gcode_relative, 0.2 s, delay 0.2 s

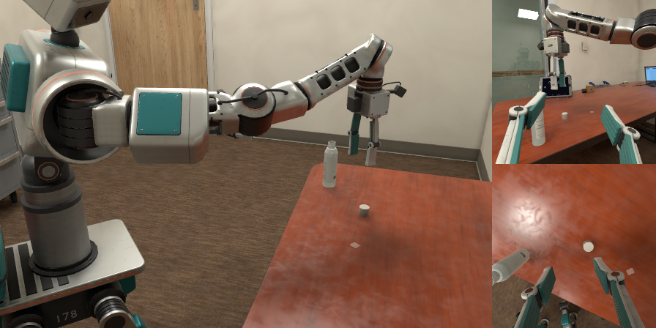R 776 -422 167, 0 0 -100, -6 -100 0, 64. L 629 -128 168, 26 -96 12, -93 -28 -25, 90. Camera -41 -1330 700, 42 80 -43, 89 -46 -1

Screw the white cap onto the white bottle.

T1 G91 G1 X-1.3 Y-7.6 Z-22.8 A0.1 B-0.2 C5.2 S52.9
T2 G91 G1 X18.2 Y-16.5 Z-14.0 A2.0 B3.6 C4.1 S89.6
